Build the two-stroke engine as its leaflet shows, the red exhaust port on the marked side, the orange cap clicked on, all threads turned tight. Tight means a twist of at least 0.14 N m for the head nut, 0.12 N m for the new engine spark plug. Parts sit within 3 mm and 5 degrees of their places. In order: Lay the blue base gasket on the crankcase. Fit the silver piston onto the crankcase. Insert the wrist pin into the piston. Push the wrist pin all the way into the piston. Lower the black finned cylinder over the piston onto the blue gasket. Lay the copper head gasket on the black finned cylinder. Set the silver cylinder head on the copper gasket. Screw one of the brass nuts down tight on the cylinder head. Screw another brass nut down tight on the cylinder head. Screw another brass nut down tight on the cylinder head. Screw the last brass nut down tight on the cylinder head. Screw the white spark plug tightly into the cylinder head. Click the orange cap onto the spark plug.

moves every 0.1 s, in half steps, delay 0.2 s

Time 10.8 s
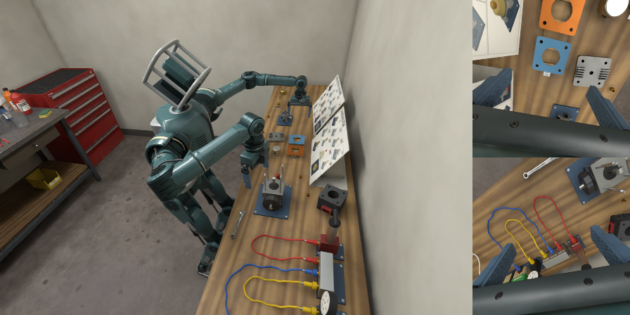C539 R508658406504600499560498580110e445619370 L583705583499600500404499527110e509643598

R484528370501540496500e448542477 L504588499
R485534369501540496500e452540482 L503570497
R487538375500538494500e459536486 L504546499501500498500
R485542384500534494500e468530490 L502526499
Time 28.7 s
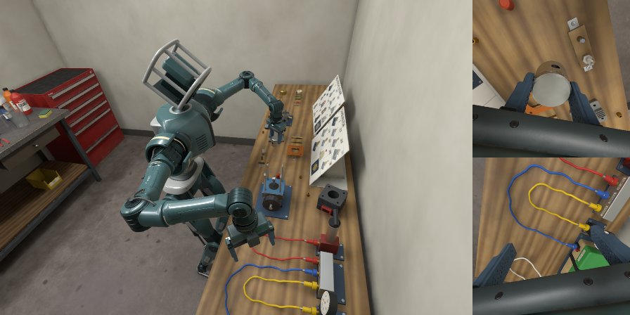C539 R502677350512599497594490534110e422638360 L541710533500600501444499583050e506644601

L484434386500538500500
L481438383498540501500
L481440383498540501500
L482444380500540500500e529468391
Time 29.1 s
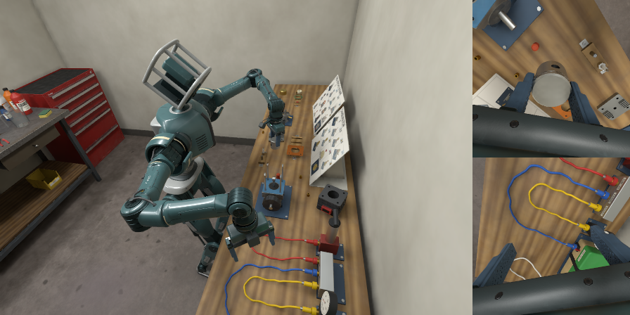C539 R502677350512599497594490534110e422638360 L537695508500600501470499596050e518635583

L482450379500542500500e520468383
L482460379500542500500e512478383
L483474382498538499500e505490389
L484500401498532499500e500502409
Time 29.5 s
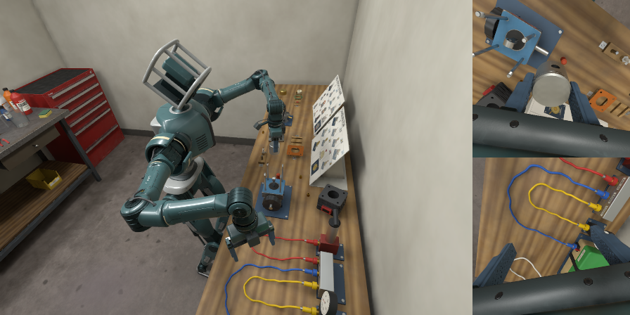C539 R502677350512599497594490534110e422638360 L533684482500600501502499600050e524629559

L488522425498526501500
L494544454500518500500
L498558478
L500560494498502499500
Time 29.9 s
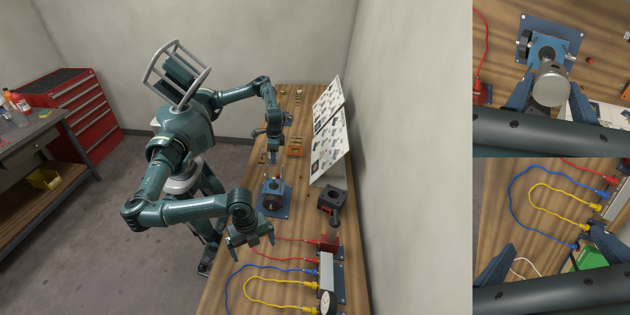C539 R502677350512599497594490534110e422638360 L529687461500600501526499597050e525630536

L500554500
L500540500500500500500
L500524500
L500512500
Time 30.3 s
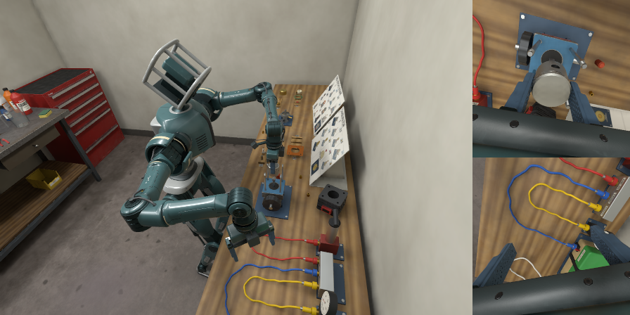C539 R502677350512599497594490534110e422638360 L529697461500600500527500596050e526635536

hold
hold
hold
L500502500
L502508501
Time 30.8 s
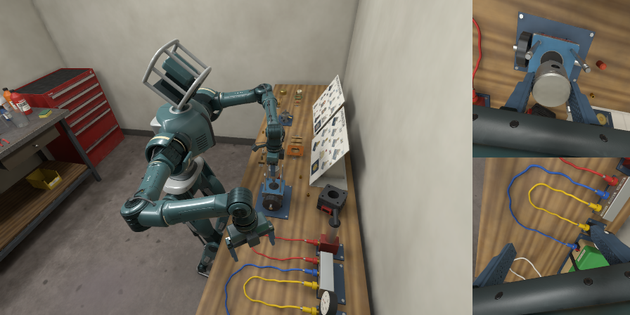C539 R502677350512599497594490534110e422638360 L530700460500600500527499596050e526637535

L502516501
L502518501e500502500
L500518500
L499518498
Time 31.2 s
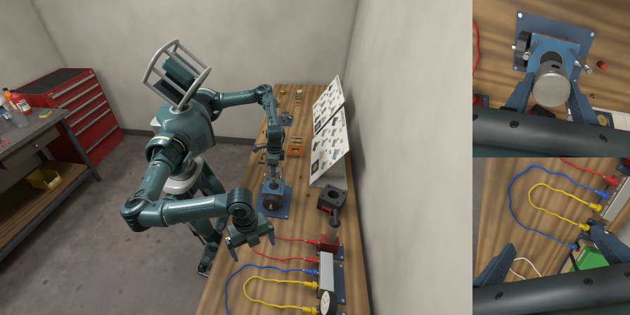C539 R502677350512599497594490534110e422638360 L530703461500600501527499596050e526638535

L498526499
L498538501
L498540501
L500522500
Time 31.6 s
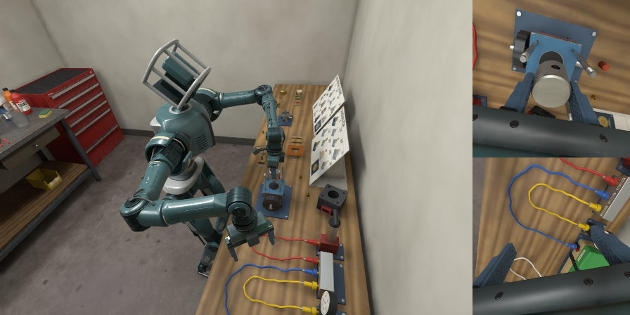C539 R502677350512599497594490534110e422638360 L530706461501600501527499596050e526639535

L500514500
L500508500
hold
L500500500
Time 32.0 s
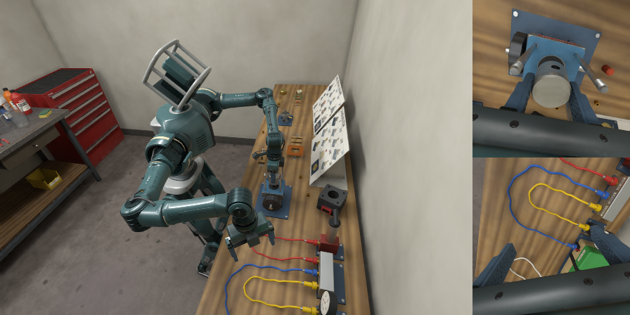C539 R502677350512599497594490534110e422638360 L530712461500600501527499596050e527643535

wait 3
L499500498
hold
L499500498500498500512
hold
